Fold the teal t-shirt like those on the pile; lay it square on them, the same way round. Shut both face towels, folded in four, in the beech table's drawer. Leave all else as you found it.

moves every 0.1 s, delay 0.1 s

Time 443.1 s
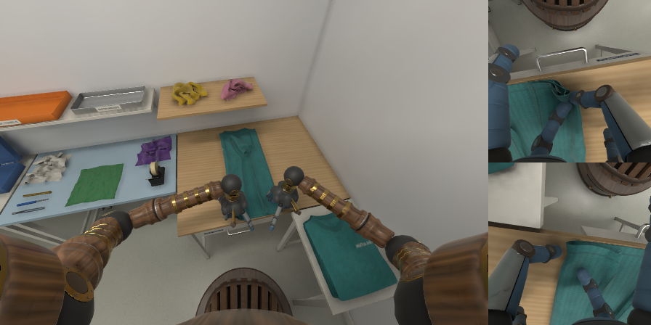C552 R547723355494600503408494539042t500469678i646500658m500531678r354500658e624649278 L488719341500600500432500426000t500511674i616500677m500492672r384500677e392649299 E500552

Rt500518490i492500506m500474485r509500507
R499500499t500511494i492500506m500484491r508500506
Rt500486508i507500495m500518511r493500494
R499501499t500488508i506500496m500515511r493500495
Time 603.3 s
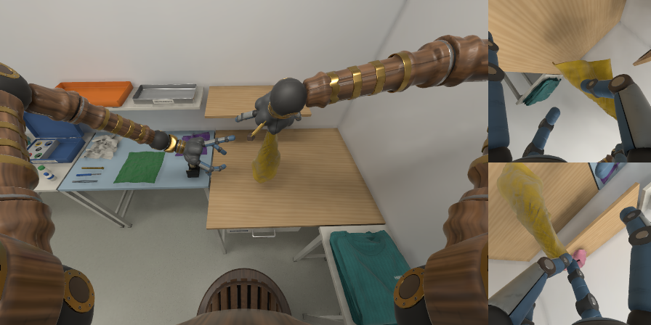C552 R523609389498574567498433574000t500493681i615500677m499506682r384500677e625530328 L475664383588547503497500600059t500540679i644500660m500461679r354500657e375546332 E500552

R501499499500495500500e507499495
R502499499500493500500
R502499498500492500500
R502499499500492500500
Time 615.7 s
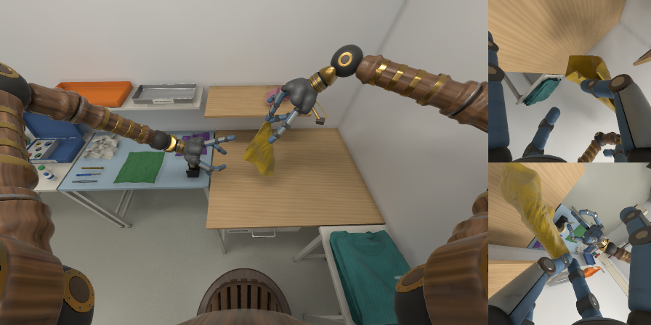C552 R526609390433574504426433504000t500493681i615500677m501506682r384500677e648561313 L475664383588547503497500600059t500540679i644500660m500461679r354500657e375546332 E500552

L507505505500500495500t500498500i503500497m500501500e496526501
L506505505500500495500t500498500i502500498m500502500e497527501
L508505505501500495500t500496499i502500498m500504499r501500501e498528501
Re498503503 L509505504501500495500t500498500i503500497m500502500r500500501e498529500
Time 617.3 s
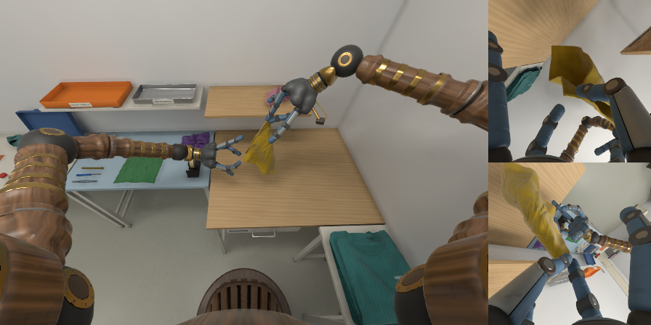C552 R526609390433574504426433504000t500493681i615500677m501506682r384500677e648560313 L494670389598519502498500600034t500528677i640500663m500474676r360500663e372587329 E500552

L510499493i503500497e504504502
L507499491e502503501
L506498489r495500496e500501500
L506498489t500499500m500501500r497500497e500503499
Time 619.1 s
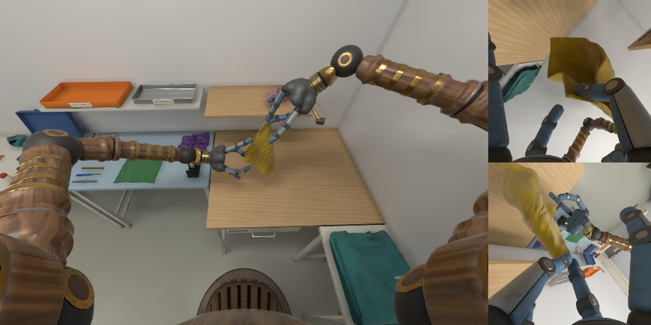C552 R526609390433574504426433504000t500493681i615500677m501506682r384500677e648560313 L504669384598519502498500600040t500530678i645500658m500470678r355500658e373589329 E500552

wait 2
L500499500
L500500501t500495498i499500501m500507497r501500501
L500500501t500499500i501500499m500501500r499500499
L500500501t500496501m500503501
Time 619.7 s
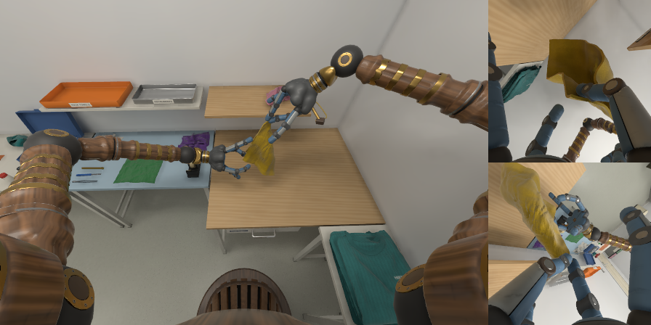C552 R526609390433574504426433504000t500493681i615500677m501506682r384500677e648560313 L504669384598519502498500600035t500528678i645500659m500473677r355500659e373589330 E500552

L500500501m500501502r499500499
L500500501500499499500t500496501m500503501
Lt500495500m500505500
L499500501t500494500m500505500
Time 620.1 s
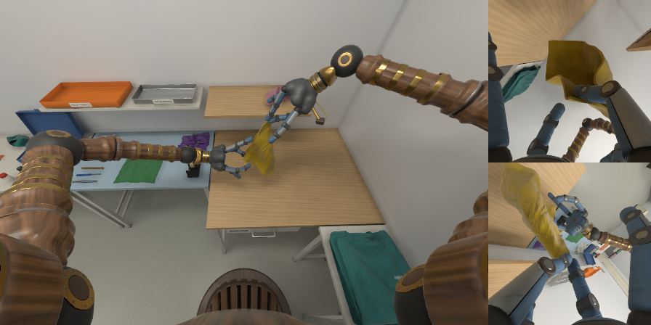C552 R526609390433574504426433504000t500493681i615500677m501506682r384500677e648560313 L504670385598519503497500600030t500525679i645500659m500475679r356500659e374589330 E500552

L500500501m500505500
L500500501t500495498i501500499m500507497r499500499
L500500501t500487493i498500502m500519490r502500501
L500500501t500495500i501500498m500504500r498500498
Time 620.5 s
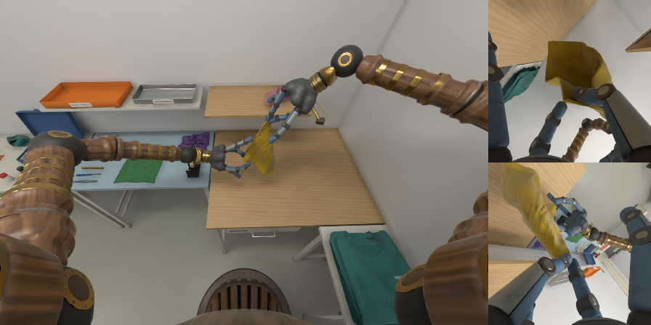C552 R526609390433574504426433504000t500493681i615500677m501506682r384500677e648560313 L504670386598519503497500600017t500518678i644500659m500482678r356500660e374590330 E500552

L500500501t500499502
L500500501t500502504m500496505
L500500501t500499501m500501502
L500500501t500492496i504500497m500510495r498500498
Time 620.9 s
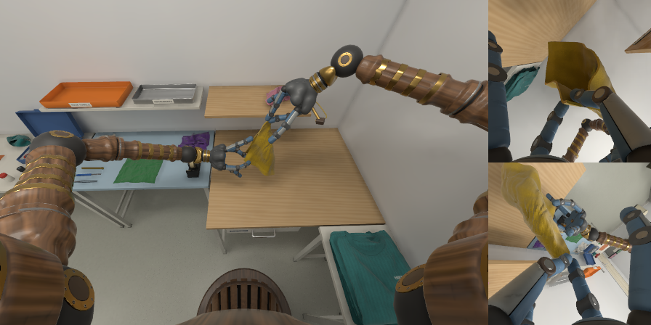C552 R526609390433574504426433504000t500493681i615500677m501506682r384500677e648560313 L504670387598519503497500600010t500514679i641500662m500485679r357500660e375590330 E500552

L500500501t500481488i501500499m500526483r502500501
L500500501t500499500i505500495m500501500r497500497
Lt500497499i503500497m500506497r496500497
Lt500487492i497500502m500520487r497500497
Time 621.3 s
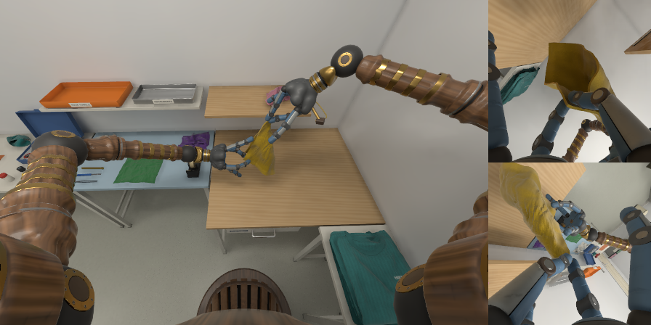C552 R526609390433574504426433504000t500493681i615500677m501506682r384500677e648560313 L504671388598519503497500600002t500511678i643500660m500489678r360500663e376591331 E500552

Lt500477483i492500506m500534474r503500502
Lt500476482m500536472r508500506
Li492500506m500535472r508500506
Li492500505r508500506
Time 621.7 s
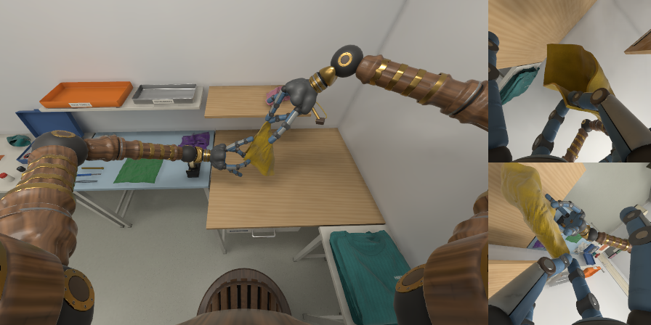C552 R526609390433574504426433504000t500493681i615500677m501506682r384500677e648560313 L504671388598519503497500600000t500509677i637500664m500490677r362500664e376591331 E500552

Li492500505r508500505
Li492500505r508500505
Li492500505r508500505
Li492500504r508500505
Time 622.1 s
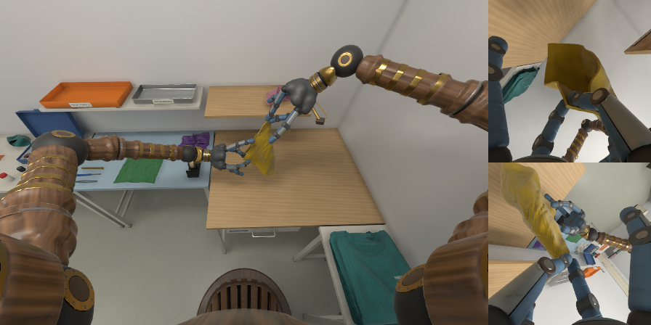C552 R526609390433574504426433504000t500493681i615500677m501506682r384500677e648560313 L504671388598519503497500600000t500509677i628500670m500490677r372500671e376591331 E500552

Li492500504r509500505
Li493500504r506500503
hold
Li496500503r503500501
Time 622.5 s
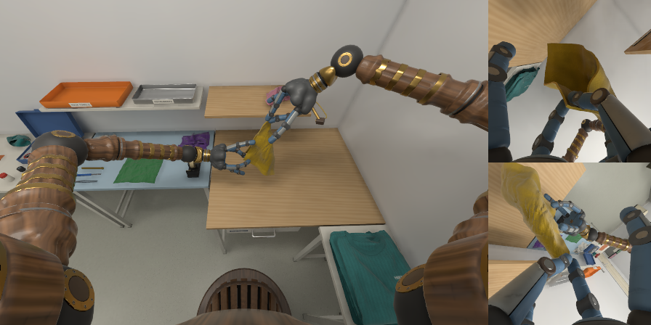C552 R526609390433574504426433504000t500493681i615500677m501506682r384500677e648560313 L504671388598519503497500600000t500509677i619500675m500490677r381500676e376591331 E500552

Lr503500501
Li498500501r503500501
hold
Le501506499
Le497515493
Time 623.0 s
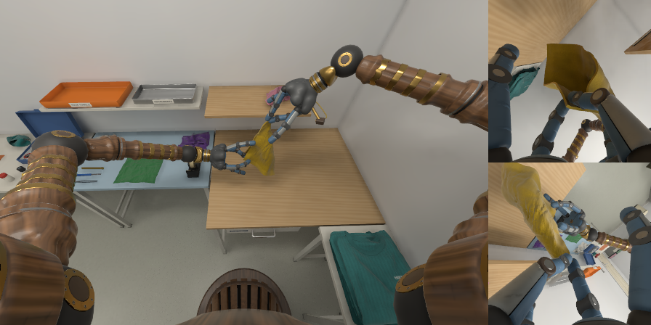C552 R526609390433574504426433504000t500493681i615500677m501506682r384500677e648560313 L504671388598519503497500600000t500509677i616500677m500490677r384500677e376591331 E500552

Le495520489
Le495521488
Le497521489
Le498521489
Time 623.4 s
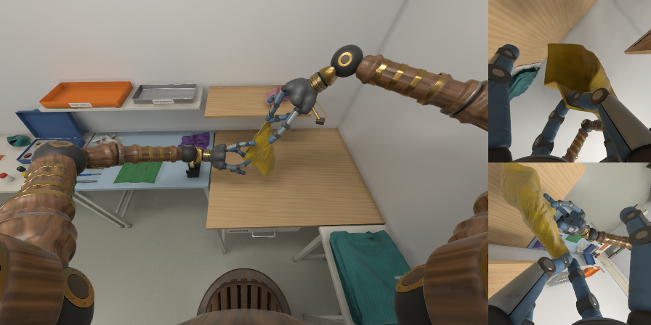C552 R526609390433574504426433504000t500493681i615500677m501506682r384500677e648560313 L504671388598519503497500600000t500509677i616500677m500490677r384500677e373598326 E500552

Le499521489
Le499522488
Le501522488
Le502522488
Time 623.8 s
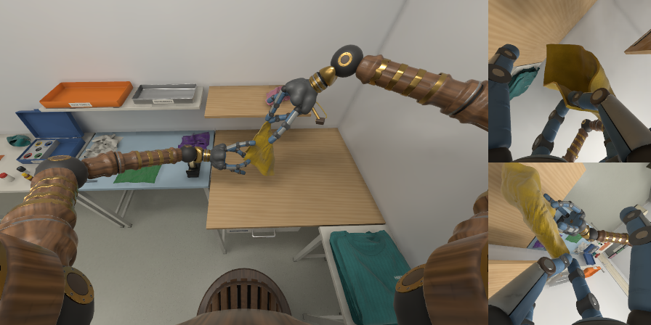C552 R526609390433574504426433504000t500493681i615500677m501506682r384500677e648560313 L504671388598519503497500600000t500509677i616500677m500490677r384500677e371606320 E500552

Le503522489
Le503522488
Le504522488
Le506523488
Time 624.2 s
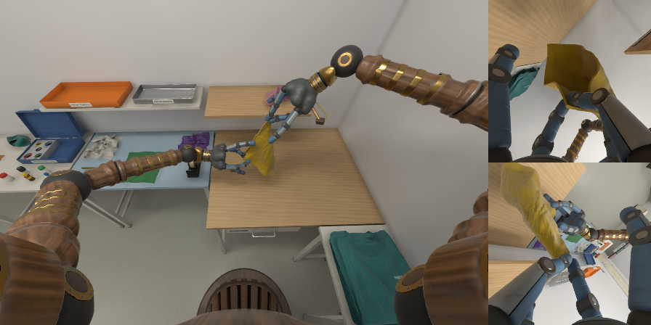C552 R526609390433574504426433504000t500493681i615500677m501506682r384500677e648560313 L504671388598519503497500600000t500509677i616500677m500490677r384500677e371616314 E500552

Le507523488
Le508523488
Le509523487
Le511524487
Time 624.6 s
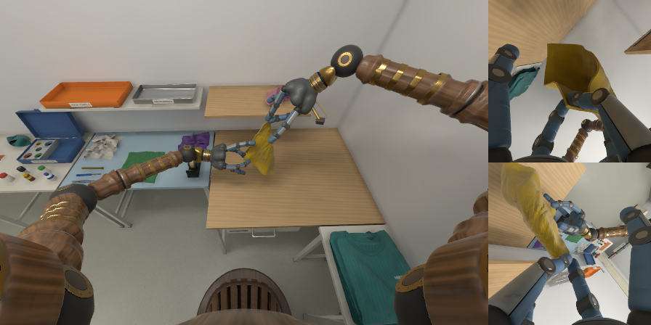C552 R526609390433574504426433504000t500493681i615500677m501506682r384500677e648560313 L504671388598519503497500600000t500509677i616500677m500490677r384500677e372625308 E500552

Le513524487
Le514524487
R499500498 L499499498e514522488
R499501495499503499500 L494499496501500502500e507515489
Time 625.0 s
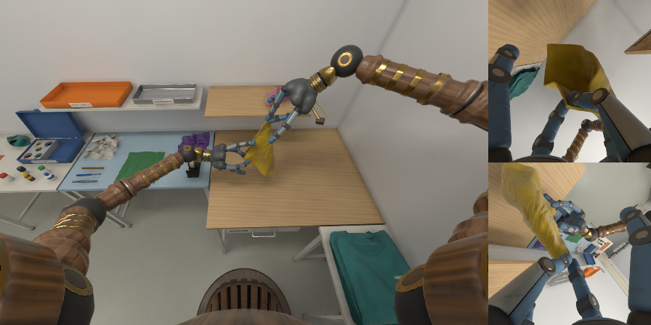C552 R526609390433574504426433504000t500493681i615500677m501506682r384500677e648560313 L504671388598519503497500600000t500509677i616500677m500490677r384500677e377635302 E500552

R499503492498505498500 L490498493501500504500e496502492
R499503491498506497500 L487498491500500505500
R499504490498506497500 L485498490500500505500
R499505490498507497500 L485497490500500505500
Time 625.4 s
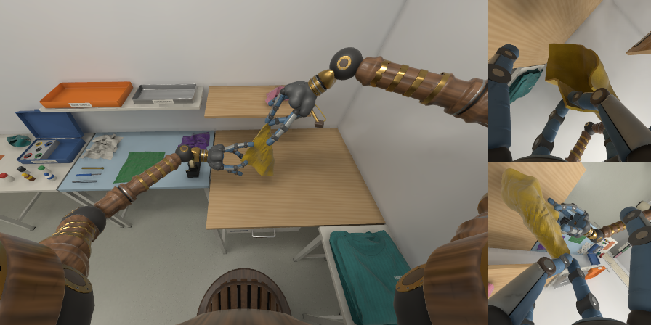C552 R526611388435576507425435510000t500493681i615500677m500506682r384500677e648557312 L500671386597524503497499600000t500509677i616500677m500490677r384500677e375638297 E500552

R499506490497507496500 L485497490500500505500
R499505490497507496500 L485497490501500506500
R498506489497508496500 L484497489501500506500
R498506488497508496500 L483496489500500506500
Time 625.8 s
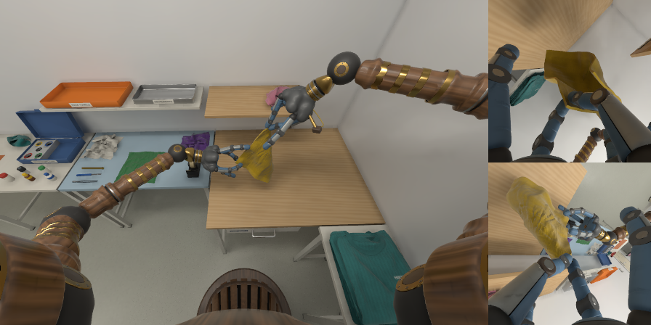C552 R526614384440579510423440521000t500493681i615500677m500506682r384500677e649551311 L494670382595531504496498600000t500509677i616500677m500490677r384500677e367632295 E500552

R499507488497508496500e495479501 L483496489500500507500
R499507488497509496500t500532477 L483496488500500507500
R498507488497509496500 L483495488501500507500
R498508487497509496500 L483495488501500507500
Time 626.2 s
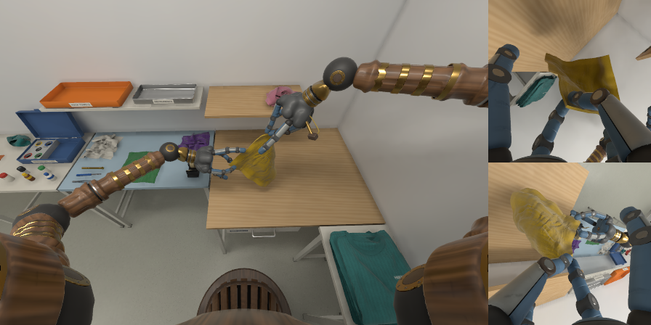C552 R525617379446583514424445534000t500493681i615500677m500506682r384500677e648541310 L486669378591541505496498600000t500509677i616500677m500490677r384500677e359623292 E500552

R498509487497509496500 L483495487500501507500
R498510487496510496500 L483494487500501508500
R497509487496510496500 L483494488500500508500
R497510487496509495500e490491509 L484493488500500508500
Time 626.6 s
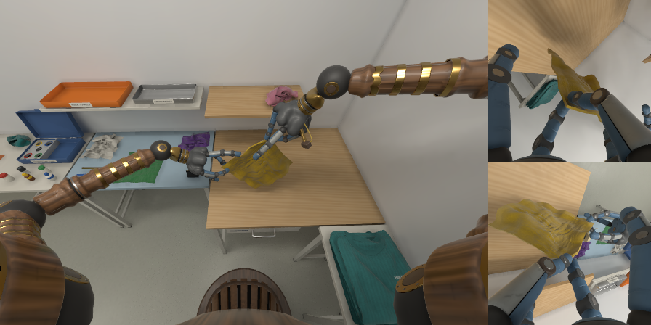C552 R525621375453587516426451546000t500493681i615500677m499506682r384500677e644533311 L479668373587549505496497600000t500509677i616500677m500490677r384500677e351612291 E500552

R497511487497509495500e491502511 L484493486501500508500
R497512487497510495500e491503512 L484493486501500508500
R496511486496510496500e491506513 L485492487500500507500
R495511486496510496500e492512514 L485492487500500507500
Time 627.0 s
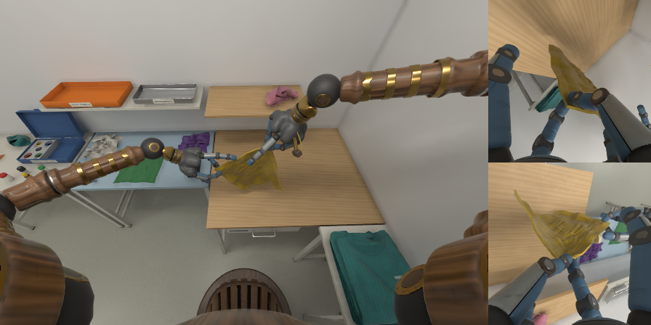C552 R524627369462591518432460561000t500493681i615500677m499506682r384500677e640530315 L471665368579561507495495600000t500509677i616500677m500490677r384500677e344599289 E500552

R495512487496510495500e488509516 L485493487500500508500
R495512488496510495500e484500516 L486492487500500508500
R495512488497510495500 L487492487500500508500
R495512487497510495500 L487492487501500508500
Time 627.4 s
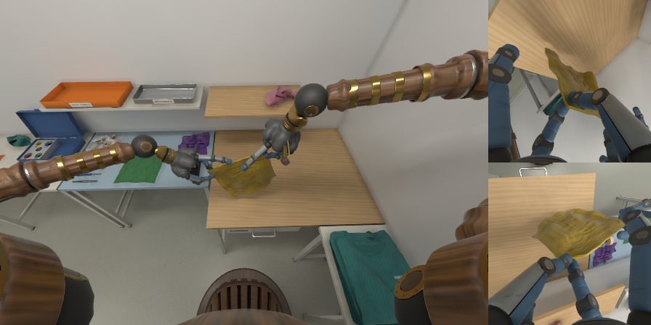C552 R522632364471594518440468573000t500493681i615500677m499506682r384500677e636533320 L464662362572569507495494600000t500509677i616500677m500490677r384500677e340586288 E500552

R495512487497509496500 L488492488501500507500e497477500
R494512487496509496500 L488492488500500507500e498479500
R495513488496509496500 L489492488500500507500
R494512489497509496500 L490492488500500507500
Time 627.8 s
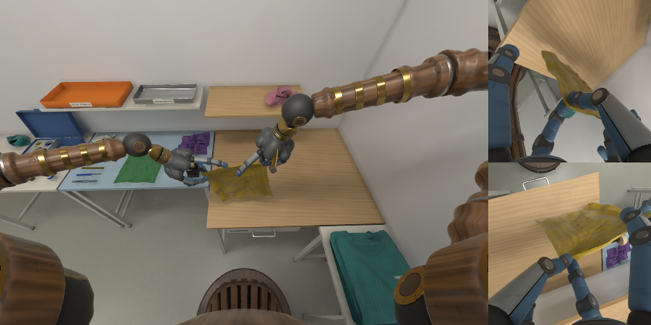C552 R519638359480597516449476583000t500493681i615500677m499506682r384500677e628532327 L458659357563577508496493600000t500509677i616500677m500490677r384500677e337574287 E500552

R494511489497509496500 L490492489500500507500
R495511489497508496500 L491492489500501507500
R495511489497508496500e481503514 L492493489500501507500
R495510490497508496500e482502513 L492493490500500506500
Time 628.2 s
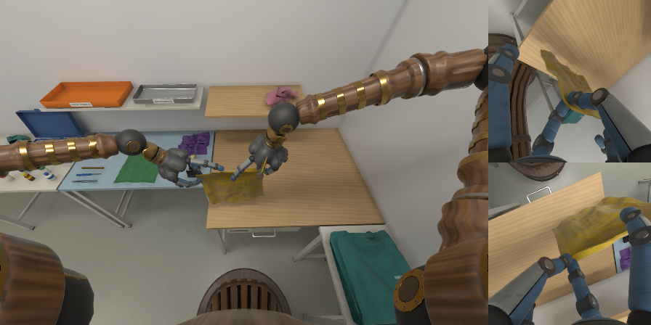C552 R516644355487598514460482590000t500493681i615500677m499506682r384500677e621534333 L453656353555583508497492600000t500509677i616500677m500490677r384500677e337563286 E500552

R495510490497508496500e481505513 L492493490500500506500
R495509491498507497500e483506511 L493494490501500506500
R496509492498507497500 L494494491501500505500
R497509492498506497500 L494494492500500505500
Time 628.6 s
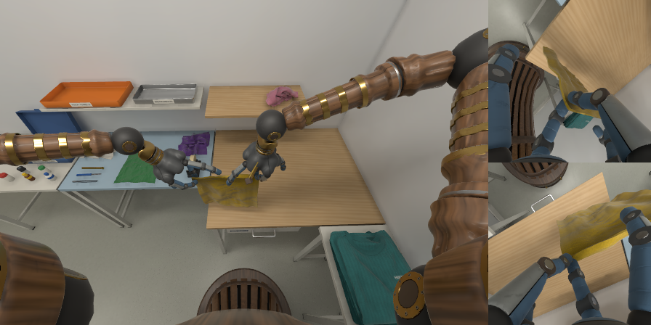C552 R513649351493599511469488594000t500493681i615500677m500506682r384500677e613536339 L450654349547588509497491600000t500509677i616500677m500490677r384500677e337554286 E500552

R497508493498506497500 L495494492500500505500
R500504495 L497496495
R502501498
hold
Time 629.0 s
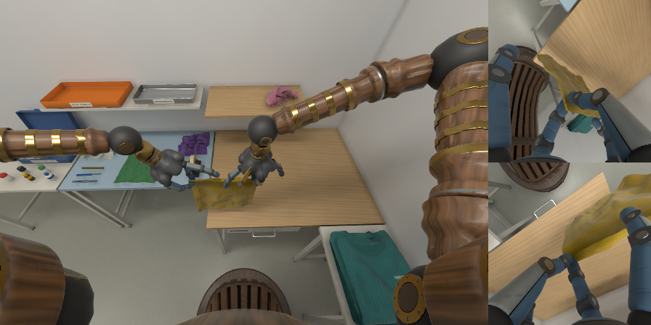C552 R511652348497600508476491597000t500493681i615500677m500506682r384500677e607538342 L448652346542590510498490600000t500509677i616500677m500490677r384500677e338549286 E500552

hold
hold
hold
hold
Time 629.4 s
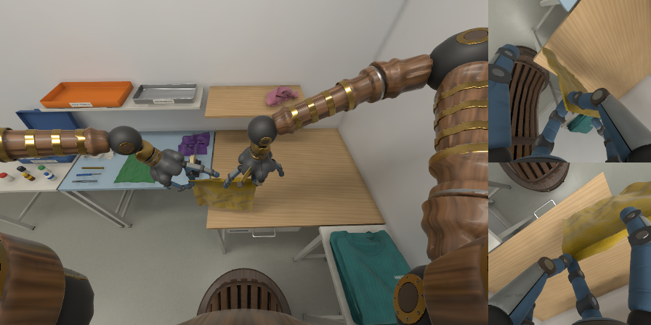C552 R511652348497600508476491597000t500493681i615500677m500506682r384500677e607538342 L448652346542590510498491600000t500509677i616500677m500490677r384500677e338549286 E500552

hold
hold
hold
hold
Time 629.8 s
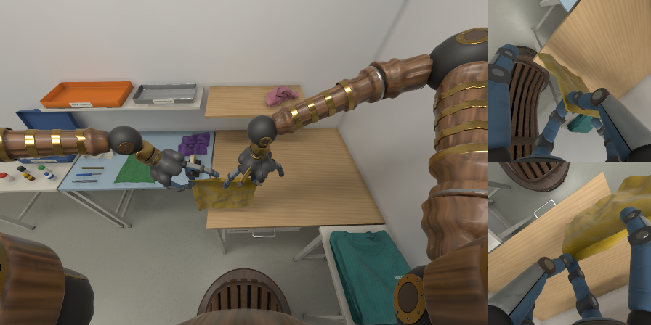C552 R511652348497600508476491597000t500493681i615500677m500506682r384500677e607538342 L448652346542590510498491600000t500509677i616500677m500490677r384500677e338549286 E500552

hold
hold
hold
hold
